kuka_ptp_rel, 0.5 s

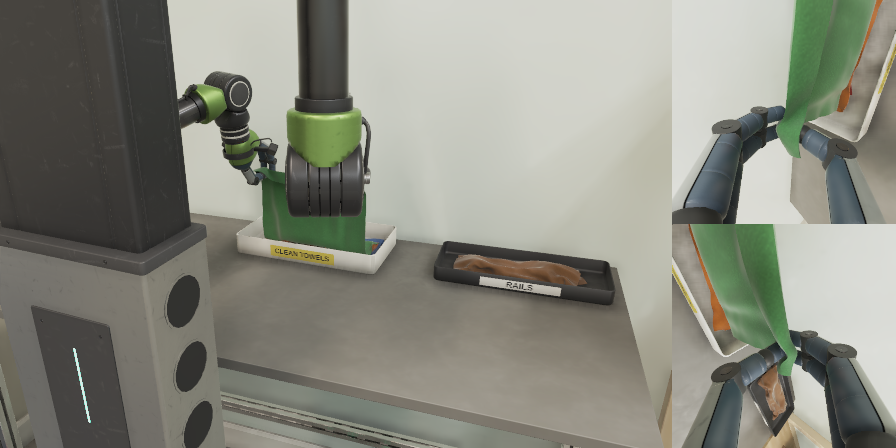R joints -24 -10 115 -4 -96 26, 489 -103 201, 76 -4 -65, 65 -4 76, 0, tips 0 -4 142, 12 7 145, -12 7 145. L joints -19 -10 115 -3 -95 16, 499 112 203, 76 -4 -65, -64 3 -76, 0, tips 0 5 142, 12 -7 145, -12 -7 144. Torso joints 834. Base. Camera -588 -517 566, 86 36 -37, 38 -92 0

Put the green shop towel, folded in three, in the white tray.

R: PTP_REL {A1 2.00, A2 3.70, A3 -6.06, A4 1.23, A5 0.53, A6 -1.67}
L: PTP_REL {A1 1.50, A2 3.79, A3 -6.28, A4 0.71, A5 0.55, A6 -1.39}
